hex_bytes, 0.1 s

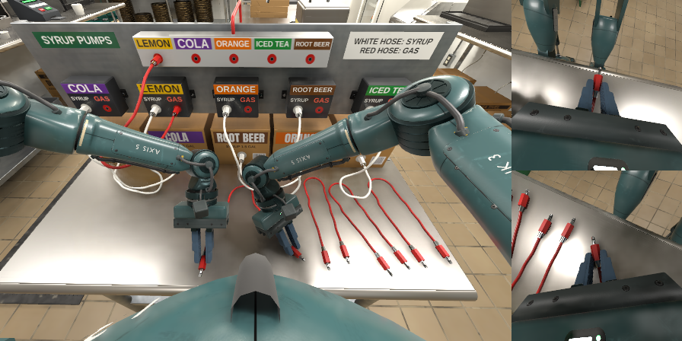R 89 500 224, 39 80 -46, -77 0 -64, 14. L -118 471 189, -1 77 -64, -100 0 1, 14. Base. Head 0 46. Camera 520, 0 72 70, 100 0 0

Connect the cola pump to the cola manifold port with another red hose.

8EB8037E281E7FE7DBFEE86A84A7F07C9802843FEE800800800800800
